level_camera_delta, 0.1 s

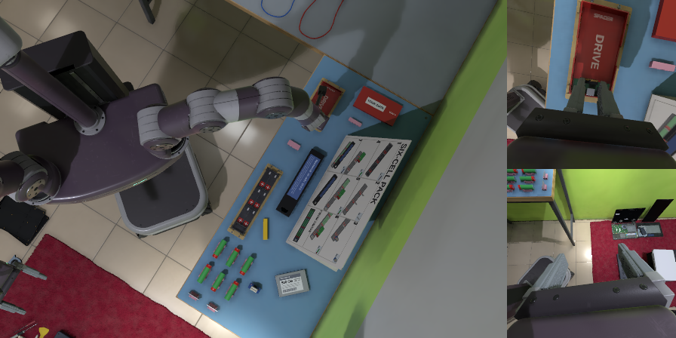R -620 1346 -140, 55 73 -40, -43 -15 -89, 94. L 221 1512 426, 17 95 28, 86 0 -52, 26. Base. Camera 1537, 1 99 16, 100 -1 0

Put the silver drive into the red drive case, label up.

R500500500500500500500 L501486499
